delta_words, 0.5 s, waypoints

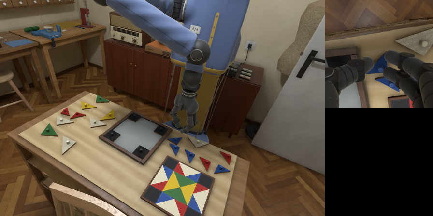R 146 577 631, 0 100 0, 76 1 -65, 15, tips 0 -20 177, 15 18 178, -15 18 178. Base. Camera 663, 6 60 80, 100 -9 0

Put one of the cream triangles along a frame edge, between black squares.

R right 93 down 21 near 31 cw 6 open 1t500499499i500500500m500500500 B500500500
